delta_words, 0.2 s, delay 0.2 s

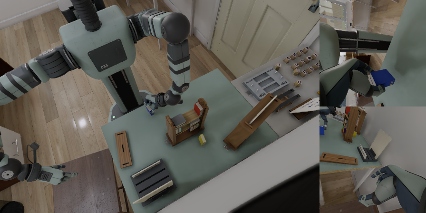R -443 751 106, 14 95 27, 90 0 -44, 38, tips 13 5 105, 13 74 105, 5 37 62, -8 34 56. L -126 822 417, -43 85 -30, 56 -1 -83, 24, tips 13 -13 104, 13 -61 105, 5 -37 56, -8 -34 51. Base. Camera 891, -8 89 46, 100 9 0

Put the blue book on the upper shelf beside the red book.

R right 0t500500500i500500500m500500500r500500500 L right 23 up 36 near 7 tipaway 5 ccw 29 tipright 11 close 15t501486498i501513497m500499497r500500498 B500500500
